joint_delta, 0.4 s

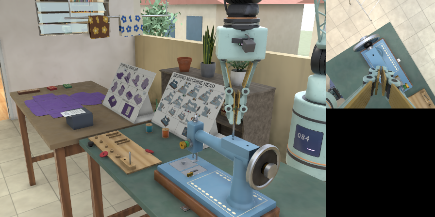R joints -8 27 107 0 46 138, 731 96 318, 0 0 -100, 76 -65 0, 4. Torso joints 164. Base. Camera 1348 634 610, -54 -78 -32, -82 57 -1

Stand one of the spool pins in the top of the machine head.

R498502504494491507496 B500500500
